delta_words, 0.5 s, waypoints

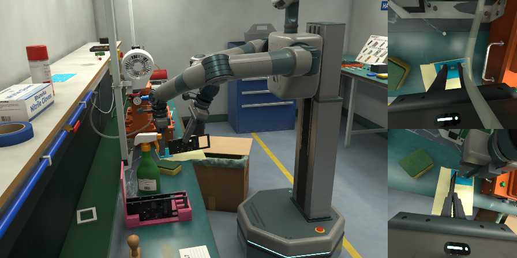R -55 551 1436, -42 90 8, -21 -19 96, 5. L -168 618 1468, -2 100 0, -27 0 96, 31. Base. Camera 632, -1 33 94, 100 3 0

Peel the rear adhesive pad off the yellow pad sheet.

R right 7 down 3 tipnear 3 ccw 1 tipright 1 close 5 L up 6 away 2 tipright 1 open 1 B500500500
